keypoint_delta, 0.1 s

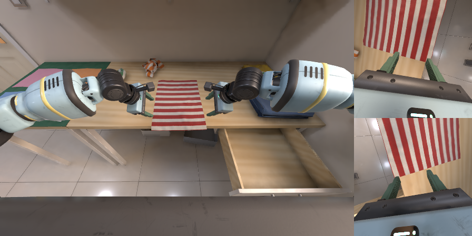R 148 389 379, -28 87 42, 0 -43 90, 70. L -121 393 377, 34 85 39, 0 42 -91, 70. Base. Head 0 52. Camera 1305, 0 78 62, 100 0 0

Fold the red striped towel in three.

R491510474507497523508491509 L507508474490500523489494509 B500500500
